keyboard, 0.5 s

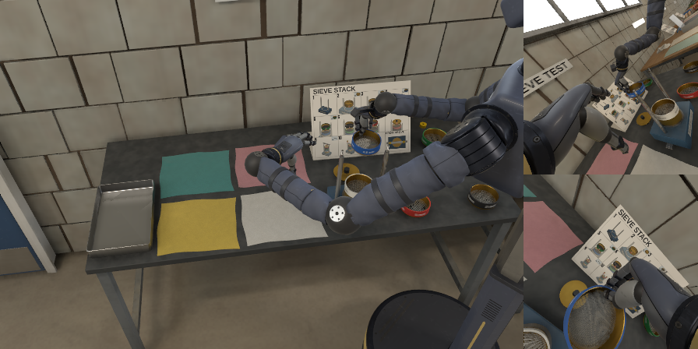R 338 1101 1376, 0 100 0, -31 0 95, 0, tips 15 40 124, 20 52 126, 3 51 124, -12 46 121, -27 49 109. L 102 993 1120, 38 82 43, -54 57 -61, 96, tips 15 12 123, 21 -106 124, 4 -106 125, -13 -107 122, -28 -104 102. Base. Camera 1324, -2 69 72, 100 3 0

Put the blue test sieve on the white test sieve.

R> a37 r3 s74
